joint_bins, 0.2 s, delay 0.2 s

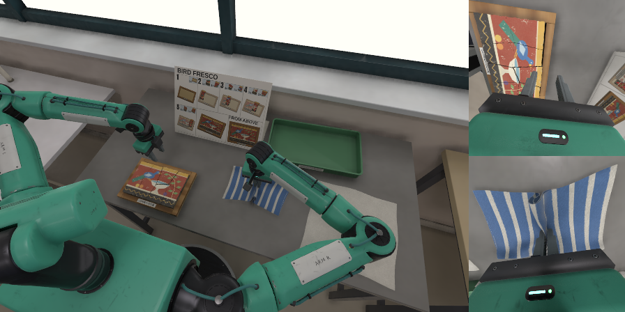R joints 81 53 -84 120 85 -92 65, 493 -229 20, 0 -1 -100, -2 100 -1, 3. L joints 119 44 -113 124 106 -77 -20, 459 172 113, 1 0 -100, 100 -7 1, 40. Torso joints 497. Base. Camera 95 -302 838, 51 21 -84, 32 -95 -4

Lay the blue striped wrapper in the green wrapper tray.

140 127 136 127 143 116 129 9 127 128 127 128 127 129 128 92 130 128 128 128
